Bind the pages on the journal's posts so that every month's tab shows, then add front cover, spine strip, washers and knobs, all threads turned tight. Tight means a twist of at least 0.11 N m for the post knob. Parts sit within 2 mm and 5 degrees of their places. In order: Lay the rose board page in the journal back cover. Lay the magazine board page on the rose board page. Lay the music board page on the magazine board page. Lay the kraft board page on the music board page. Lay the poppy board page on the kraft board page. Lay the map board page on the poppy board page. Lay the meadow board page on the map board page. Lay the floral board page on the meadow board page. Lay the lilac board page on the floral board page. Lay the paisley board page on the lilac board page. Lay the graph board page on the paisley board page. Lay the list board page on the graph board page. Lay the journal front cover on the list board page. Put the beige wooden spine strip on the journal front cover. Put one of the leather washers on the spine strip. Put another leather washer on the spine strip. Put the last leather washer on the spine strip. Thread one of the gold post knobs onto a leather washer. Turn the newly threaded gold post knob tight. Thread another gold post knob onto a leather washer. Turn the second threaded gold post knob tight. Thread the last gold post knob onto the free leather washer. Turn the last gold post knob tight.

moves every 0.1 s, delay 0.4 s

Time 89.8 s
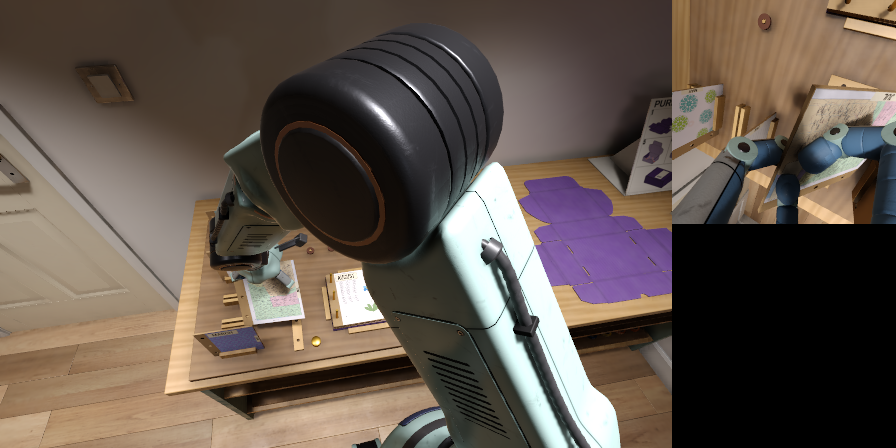C552 R465656341500593536488536407022t500517630i516512607m484512607e509530286 E491552

R541512508481500501500
R540513508482500501500
R539514508482499502500
R538514507482499503500
R536515506481500504500
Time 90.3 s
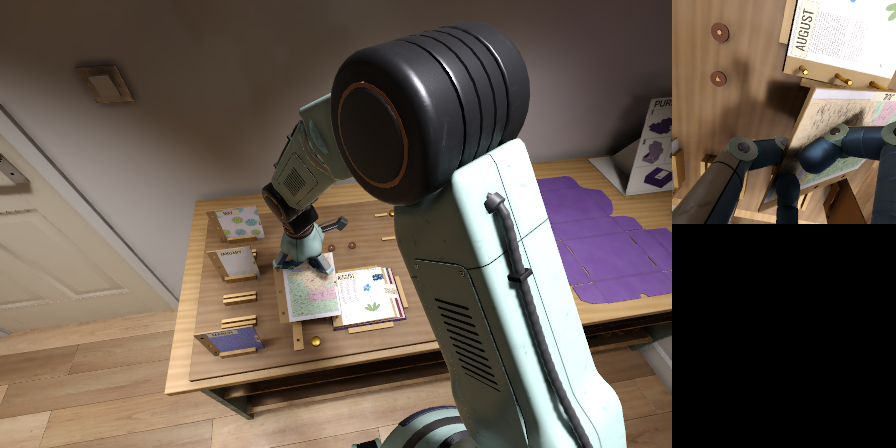C552 R487662347504600503486503401022t500517630i516512607m484512607e518534299 E491552

R530515506482499504500
R524516505484499505500
R515517502489499503500
R506518500494500502500
R501511500
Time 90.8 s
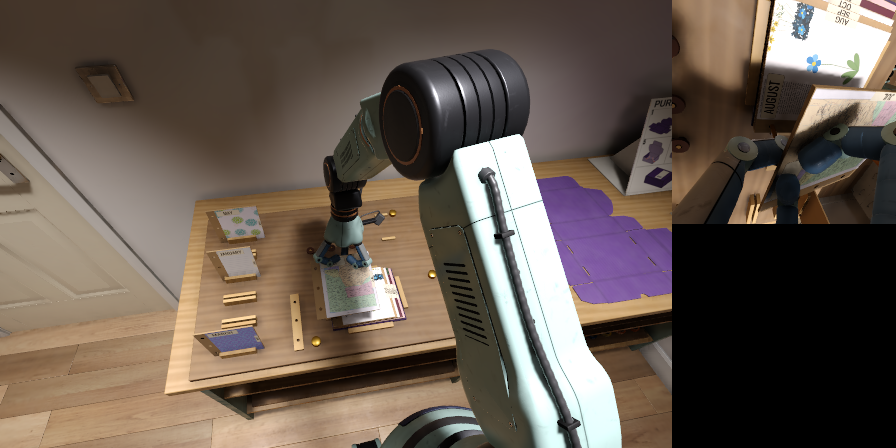C552 R507670350499595469487469406022t500517630i516512607m484512607e528545315 E491552

R500504500
hold
hold
hold
R500502499500499500500
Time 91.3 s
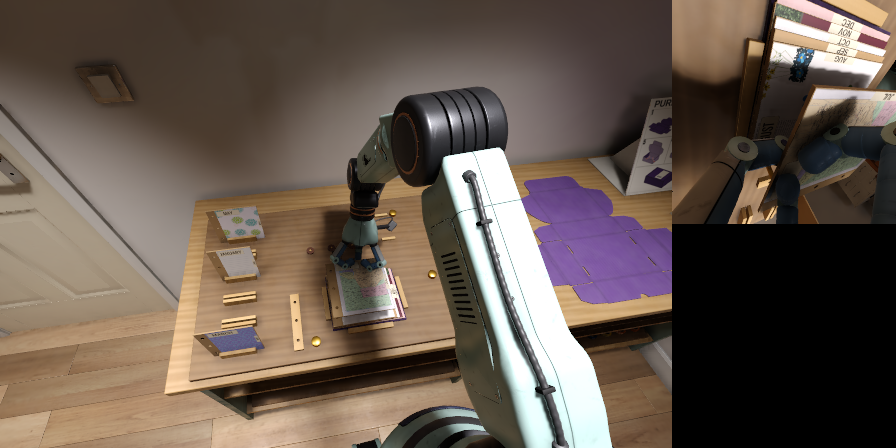C552 R514678351495588452490452413022t500517630i516512607m484512607e533558325 E491552

R500504499
R499505499
R500505500
R501505500
R501504500
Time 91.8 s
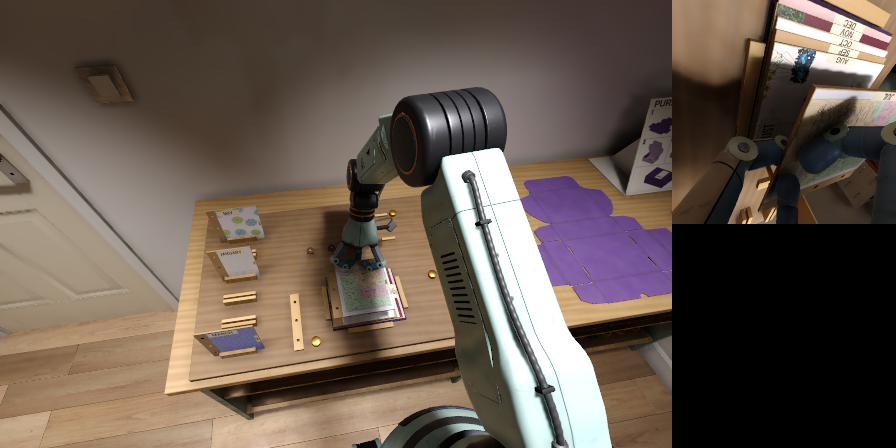C552 R514678350495588452491452413022t500517630i516512607m484512607e533558325 E491552

R500502501
R499501501
hold
R499501499
hold
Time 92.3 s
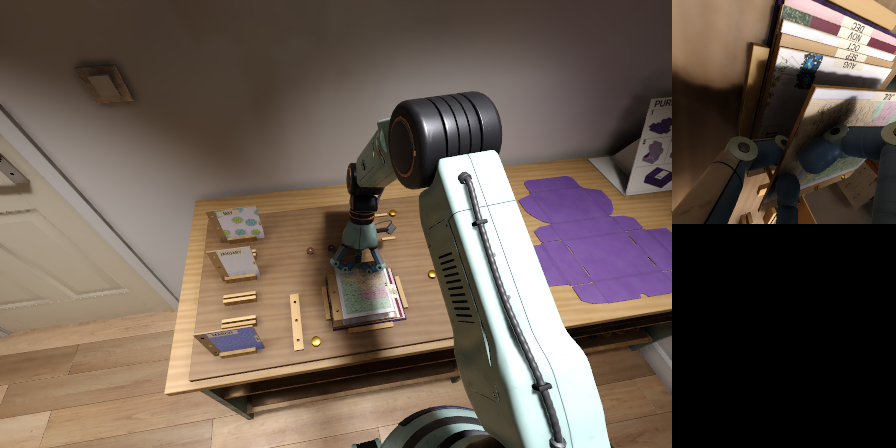C552 R514681350495588452491452413022t500517630i516512607m484512607e532560326 E491552

R500501499
R501501499
R501501500
hold
R500501501
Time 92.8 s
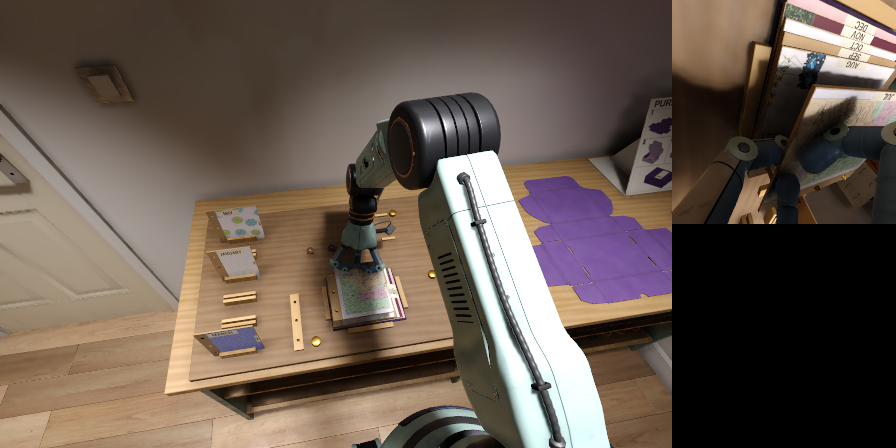C552 R514681350495588453491452413022t500517630i516512607m484512607e532560326 E491552

R499503501
R499504500
R500505499
R500506499
R500506500
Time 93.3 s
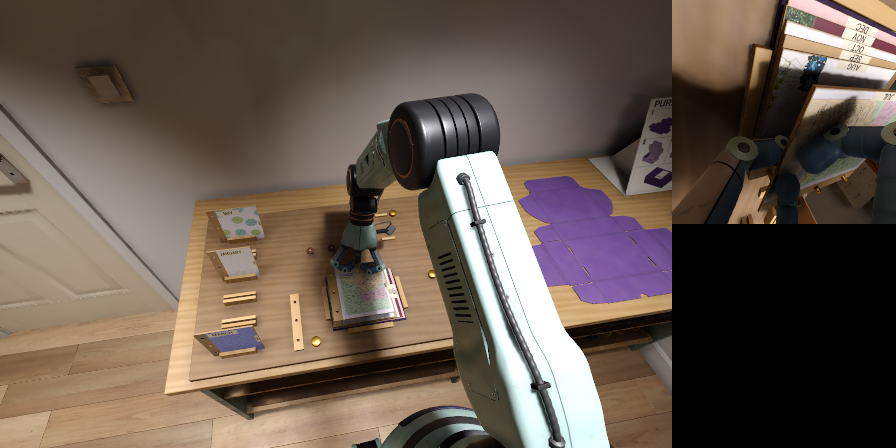C552 R514682350495588453491452413022t500517630i516512607m484512607e532560326 E491552

R500505500
R500503500
hold
hold
hold
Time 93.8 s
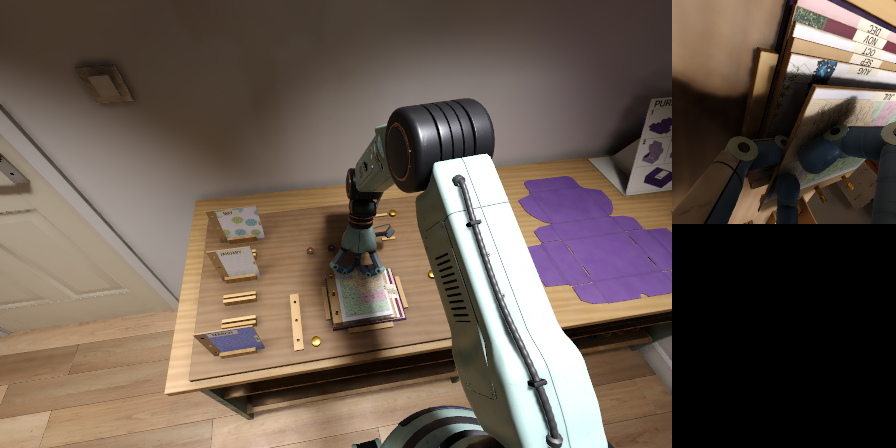C552 R514685350495588452491452413022t500517630i516512607m484512607e532562327 E491552

R498495512t500489514i501498502m500498501
R497489524t500479520i501497502m500497501
R497484528502499499500t500477519i500497501m499497501
R499483524505499498500t500491506i500499500m500499500
R506486513510499496500t500497501
R514489502515498494500t500503498
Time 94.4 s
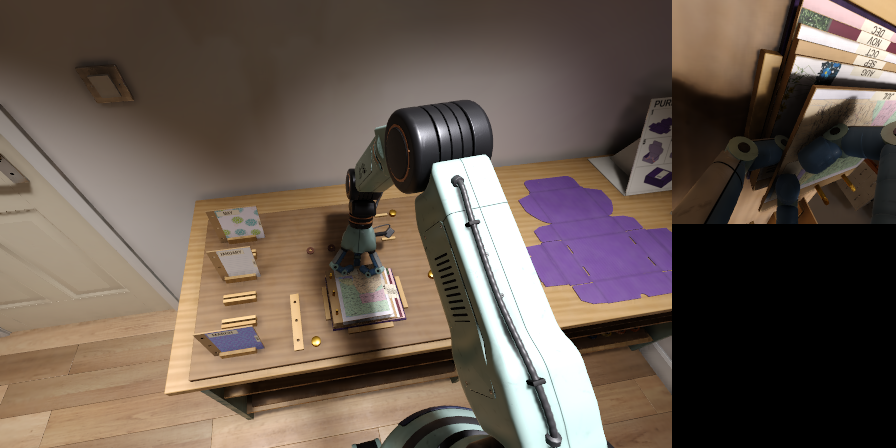C552 R513684352495588453491452413021t500516632i516512608m484511608e532563328 E491552

R521487497517497493500t500502498
R527486495517497492500
R531485495518497492500
R533485495518497493500
R536483495517496494500
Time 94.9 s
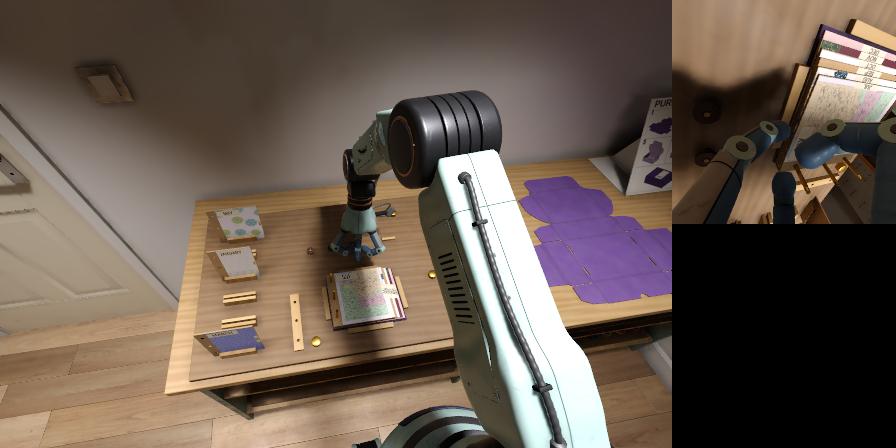C552 R516677362501594465491466407010t500498648i517509609m484509608e532557324 E491552

R539481495517496495500
R542479495518496497500
R546478494518496499500
R546477493517496503500
R545477494516496506500
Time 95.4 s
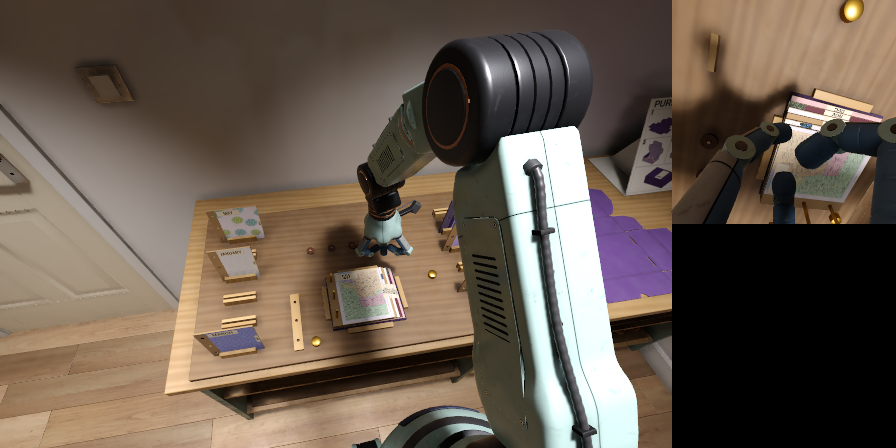C552 R534669360514599498494499400009t500500647i517509609m484509608e537537311 E491552

R542479493515497509500
R539481492515498510500
R543483491516498509500
R546485489515498508500
R549487487512496509500
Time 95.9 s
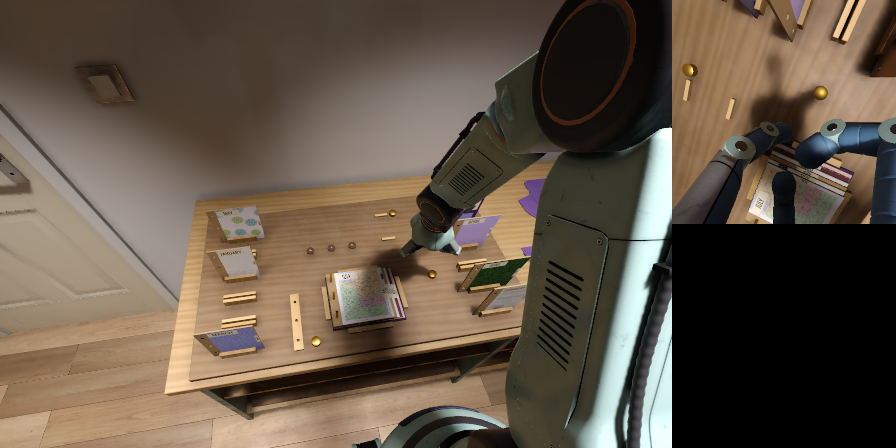C552 R558657358511594531500531405009t500500647i517509609m484509608e551523295 E491552

R549490485508493511500
R545494485503492512500
R539499487500491512500
R525508491499493509500
R510515496499496505500
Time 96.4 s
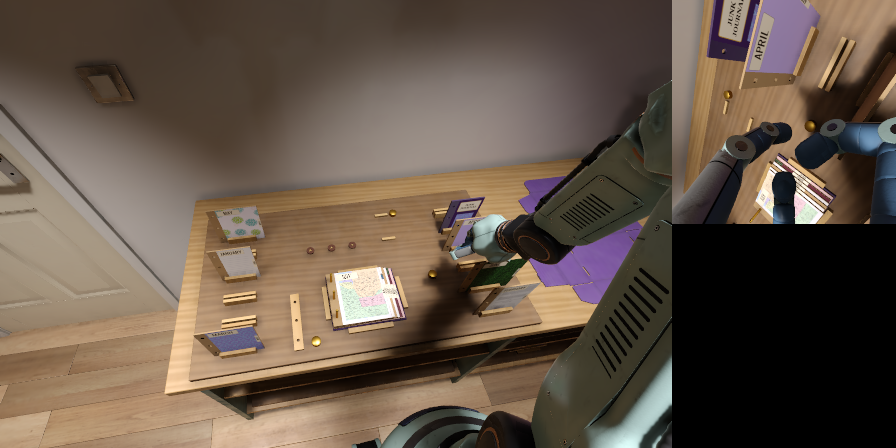C552 R581648353493583555497555416009t500500647i517509609m484509608e568518285 E491552

R502512499499498502500
hold
hold
hold
Rt500495500
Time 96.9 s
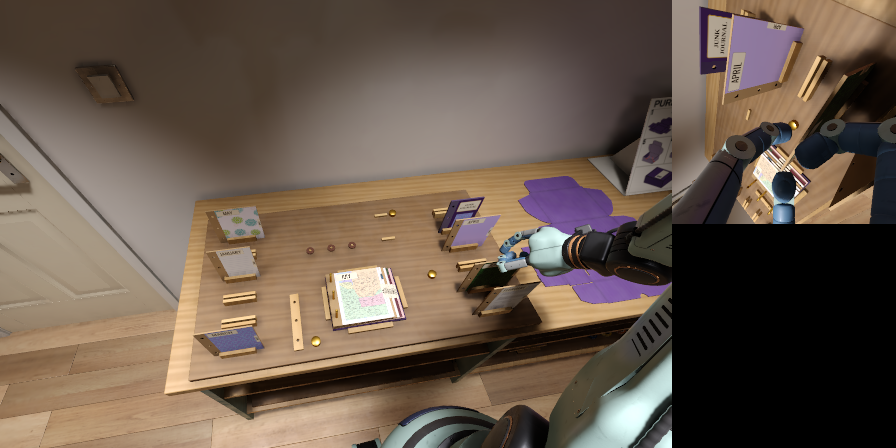C552 R597650347471579554498556417009t500500647i517509609m484509608e585524286 E491552

Rt500485503
hold
Rt500486502
Rt500486501
Rt500487500
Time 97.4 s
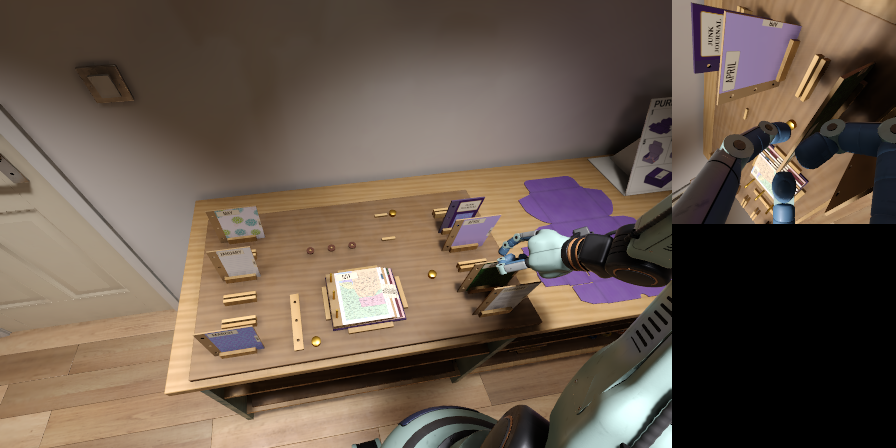C552 R598651347470579553498555417011t500497647i517509609m484509608e586525287 E491552

Rt500493499
Rt500499498
Rt500503498
Rt500504497
Rt500505497
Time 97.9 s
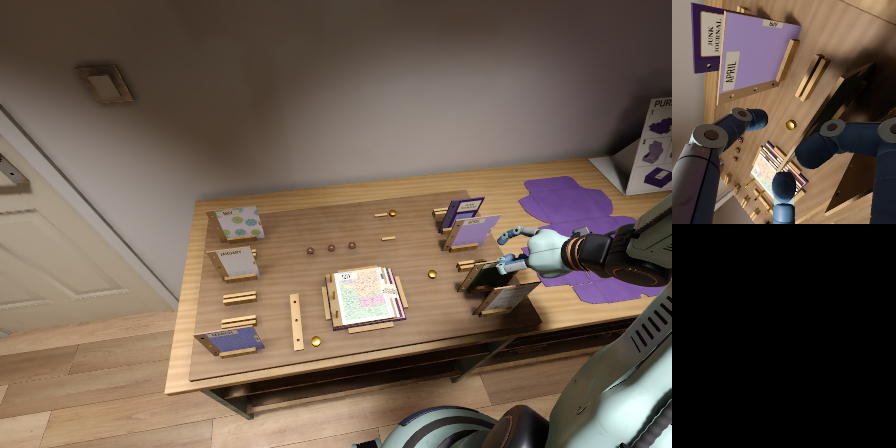C552 R597651347470579553498555417027t500473650i517509609m484509608e586525287 E491552

Rt500504497
R500501500t500505497
R502509501t500504497
R503518502t500504496
R503520502t500503497
R501518502
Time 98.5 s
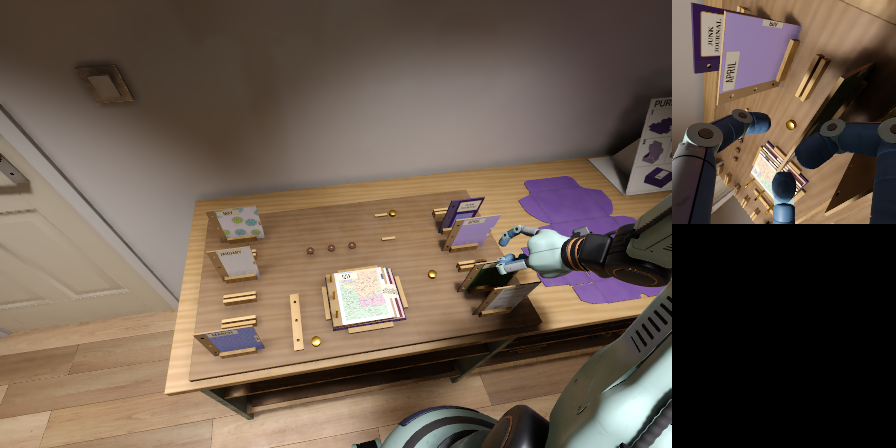C552 R597651347470579553498555417023t500479645i517509609m484509608e586525287 E491552

R500514502
R499510503
R500505503t500499501
R500502501
Rt500499501
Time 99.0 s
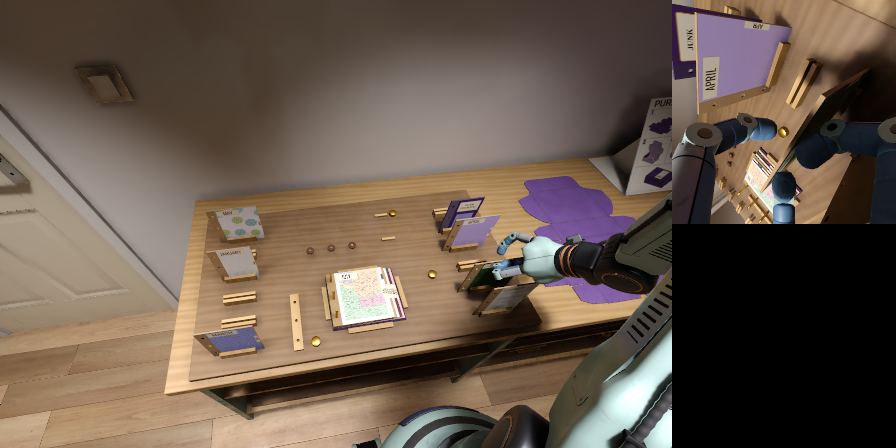C552 R598659348470579553498555417019t500484640i517509609m484509608e591530291 E491552

hold
Rt500511500
Rt500520494
Rt500524486
Rt500524483
Rt500519484
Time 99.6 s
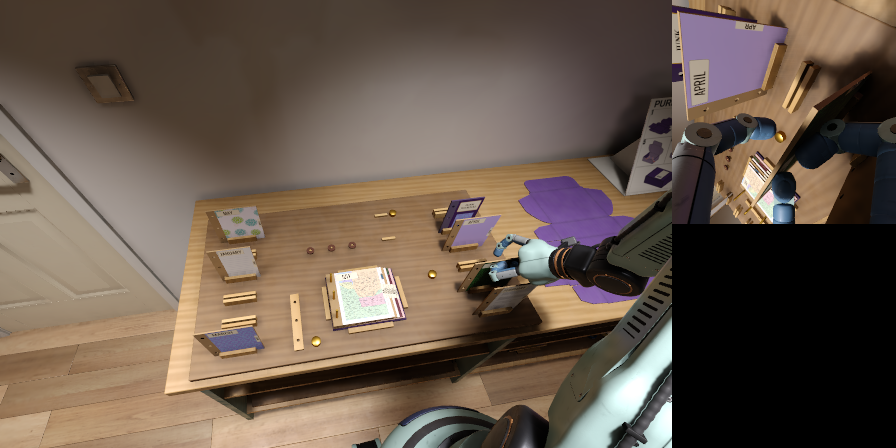C552 R598662349470579553498555417020t500484641i517509609m484509608e592532294 E491552

Rt500520480
Rt500520480
Rt500520480
Rt500520479
hold
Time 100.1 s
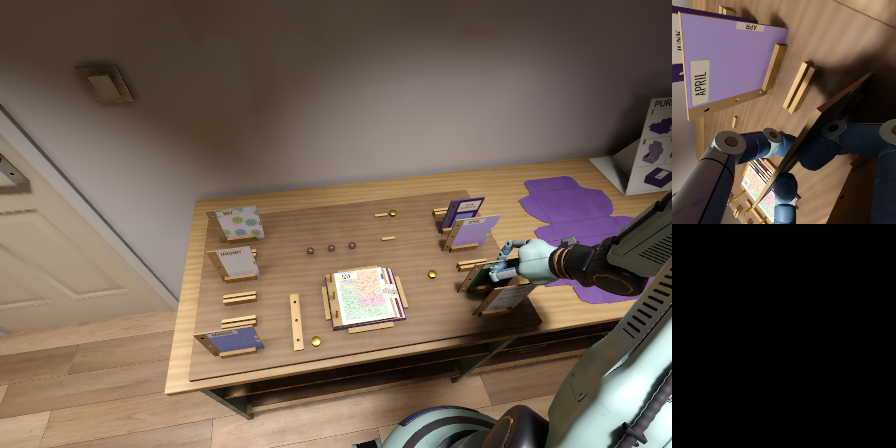C552 R598661349470579554498556417015t500508632i517511608m484511608e592532294 E491552

Rt500520479
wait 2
R499496499506501501500
R499490501513503502500
R501485501517505503500
R501482501517505503500
R501482501514505501500
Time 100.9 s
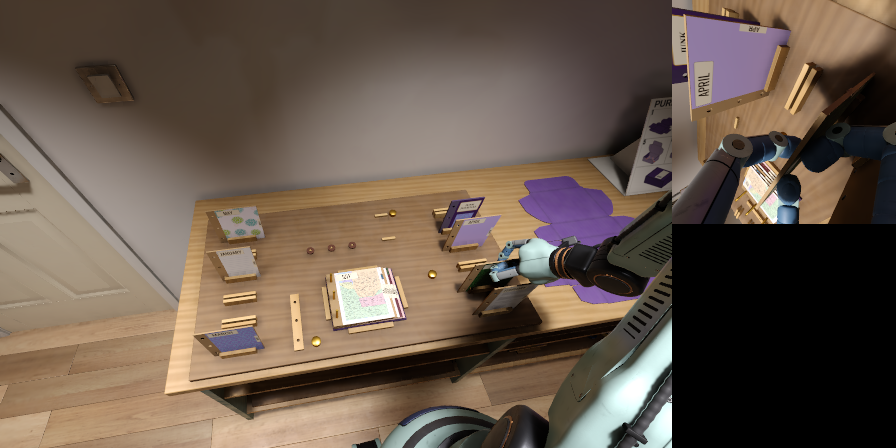C552 R599661350470578554498556417020t500511633i517513608m484513608e592532293 E491552

R498484502509505498500
R491489502500504494500
R482495503491504490500
R474499504486504489500
R469502505484504489500
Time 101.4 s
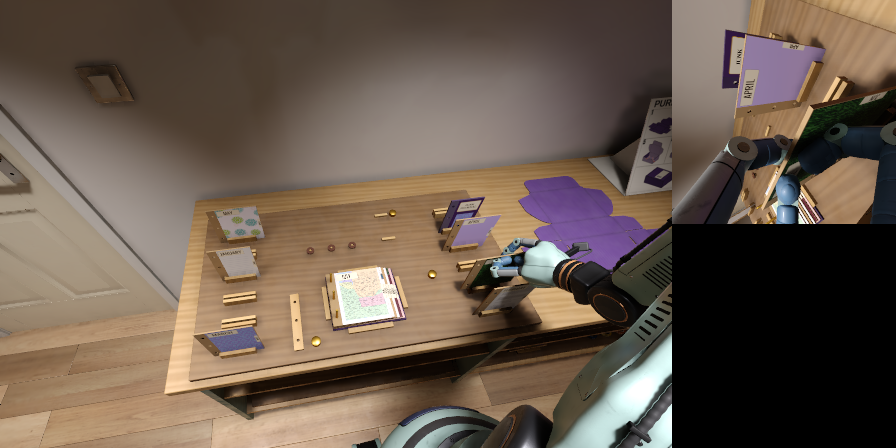C552 R598653351473559576489577437021t500516631i516512607m485512606e596532291 E491552

R465504507483504490500
R462506509483503491500
R460507511483503492500
R461507510482503493500
R464507507482502494500
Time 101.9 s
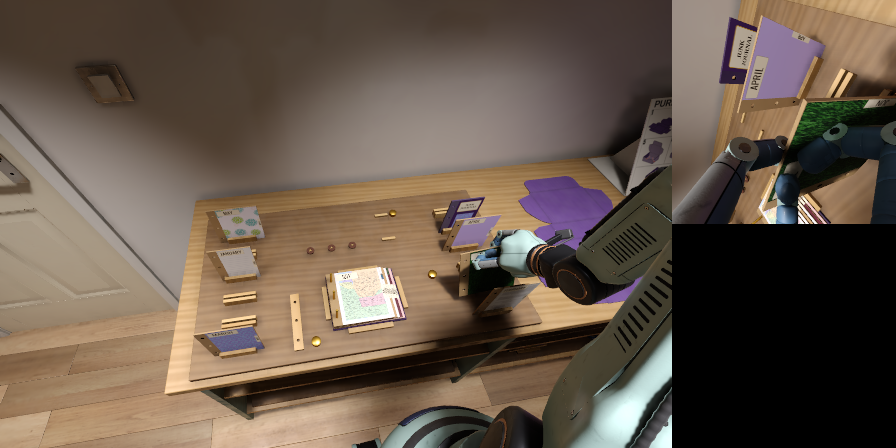C552 R589651353489573568496568427021t500517630i516512607m485512607e578523289 E491552

R464507505482502494500
R462509503482502493500
R460512501482502494500
R458513499482503496500
R456513497482504499500
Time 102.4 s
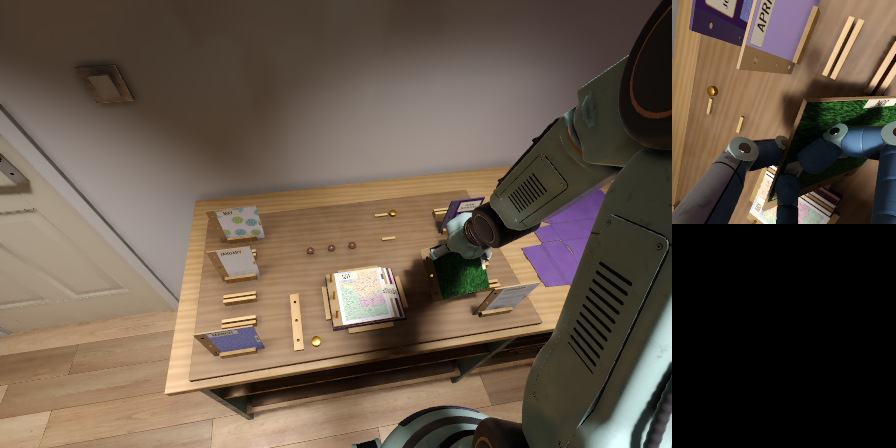C552 R568655357504591542499542409021t500517630i516512607m485512607e558521291 E491552

R457512496482504502500
R458512495481503504500
R461512496482503505500
R464512496482503506500
R466512495482504506500
